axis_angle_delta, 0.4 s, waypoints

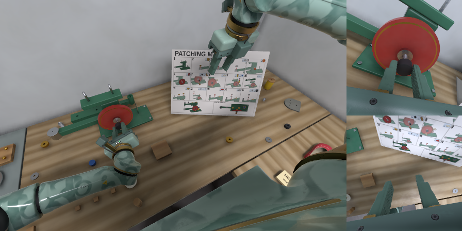R 421 -338 325, 22 0 -98, -1 -100 0, 42. L 515 17 96, 97 -6 -25, 1 -96 26, 26. Base. Head -26 52. Camera 121 -33 603, 55 -27 -79, -44 -90 0

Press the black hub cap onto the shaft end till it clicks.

left position: 1.1 0.0 0.0; gripper: 0.0
base: 0.0 0.0 0.0
